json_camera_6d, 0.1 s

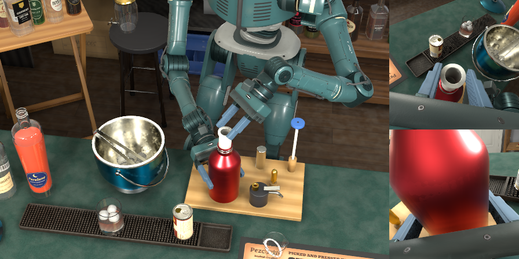R 89 140 1837, 43 79 -44, -90 32 -31, 90. L 85 0 1711, -65 74 18, -51 -60 62, 40. Base. Camera 1467, -1 -72 -70
{"right": {"position": [0.089, 0.140, 1.837], "rotation": [0.102, -0.527, -0.844, -0.898, 0.316, -0.306], "gripper": 0.090}, "left": {"position": [0.085, 0.000, 1.711], "rotation": [-0.564, -0.311, -0.764, -0.509, -0.597, 0.619], "gripper": 0.040}, "base": [0.000, 0.000, 0.000]}

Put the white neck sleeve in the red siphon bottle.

{"right": {"position": [0.088, 0.141, 1.837], "rotation": [0.100, -0.524, -0.846, -0.899, 0.316, -0.302], "gripper": 0.084}, "left": {"position": [0.084, 0.004, 1.715], "rotation": [-0.564, -0.311, -0.765, -0.509, -0.597, 0.619], "gripper": 0.034}, "base": [0.000, 0.000, 0.000]}
